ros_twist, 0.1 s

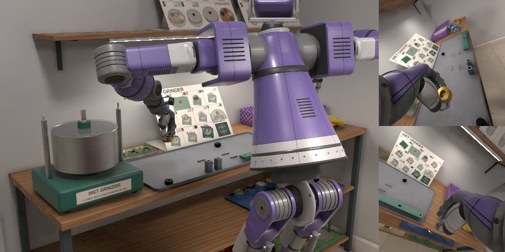R 378 -423 292, 0 0 -100, 99 15 0, 16, tips 15 31 124, 23 62 126, 7 62 125, -10 40 66. L 342 257 168, 0 0 -100, -73 68 0, 30, tips 16 -22 124, 24 -68 125, 6 -67 125, -10 -42 57. Base. Camera -1098 742 610, 90 -36 -26, -37 -93 0

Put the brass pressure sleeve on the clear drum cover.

right_twist: {linear: {x: 0.000, y: 0.000, z: 0.000}, angular: {x: 0.00, y: 0.00, z: 0.00}}
right_gripper: {position: 0.016}
right_thumb: {thumb_x: 0.000, thumb_y: 0.000, thumb_z: 0.000}
right_index: {index_x: 0.000, index_y: 0.000, index_z: 0.000}
right_middle: {middle_x: 0.000, middle_y: 0.000, middle_z: 0.000}
right_ring: {ring_x: 0.000, ring_y: 0.000, ring_z: 0.000}
left_twist: {linear: {x: -0.031, y: 0.162, z: 0.167}, angular: {x: 0.00, y: 0.00, z: 0.00}}
left_gripper: {position: 0.015}
left_thumb: {thumb_x: 0.000, thumb_y: 0.000, thumb_z: 0.000}
left_index: {index_x: 0.000, index_y: 0.000, index_z: 0.000}
left_middle: {middle_x: 0.000, middle_y: 0.000, middle_z: 0.000}
left_ring: {ring_x: 0.000, ring_y: 0.000, ring_z: 0.000}
cmd_vel: {linear: {x: 0.000, y: 0.000}, angular: {z: 0.00}}
